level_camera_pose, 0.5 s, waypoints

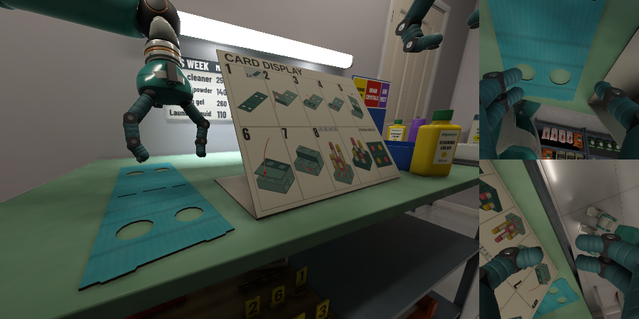R 258 -103 215, 1 100 -3, 7 -3 -100, 31, tips 0 -24 129, 12 23 131, -12 23 131. L -113 40 273, 13 96 -24, 80 4 60, 78, tips 0 48 146, 12 -47 146, -12 -48 146. Base. Head 17 11. Camera 134, 0 20 98, 100 0 0
R565474304501600497507497400031t500500500i500500500m500500500 L472510318513596476580504560078t500500500i500500500m500500500 B500500500 E500500

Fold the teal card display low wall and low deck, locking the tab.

R550482301503600496561495421030t500499500 L469509323517594469579505561078m500501500
